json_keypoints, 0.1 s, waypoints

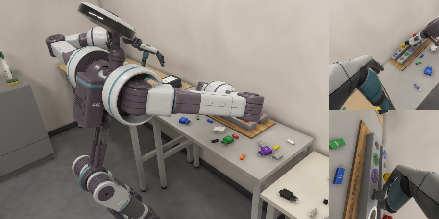R 771 -35 100, 50 -51 -70, 71 70 0, 17, tips 23 32 153, 23 82 155, 9 56 78. L 535 397 325, 0 0 -100, -97 26 0, 119, tips 22 14 152, 30 -130 154, 6 -130 154. Base. Camera -432 -1093 1008, 49 72 -50, 79 -61 -9
{"right": {"points": [711.5, 26.1, 184.3, 758.1, -47.8, 99.9, 784.5, -21.8, 99.8], "thumb": [23.2, 31.7, 153.3], "index": [22.8, 82.4, 155.0], "middle": [9.1, 56.0, 78.3]}, "left": {"points": [534.9, 396.8, 445.4, 467.7, 415.1, 325.5, 602.0, 379.4, 325.3], "thumb": [21.5, 13.6, 151.9], "index": [29.9, -129.6, 153.6], "middle": [5.8, -130.1, 154.5]}, "base": [0.0, 0.0, 0.000]}

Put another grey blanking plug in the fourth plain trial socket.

{"right": {"points": [712.6, 25.6, 167.4, 763.8, -42.1, 81.9, 778.7, -27.4, 81.8], "thumb": [24.0, 40.7, 151.3], "index": [23.9, 73.2, 152.9], "middle": [9.1, 56.0, 78.2]}, "left": {"points": [534.4, 396.3, 445.1, 467.4, 414.2, 325.0, 602.2, 380.1, 325.2]}, "base": [0.2, -0.1, 0.000]}
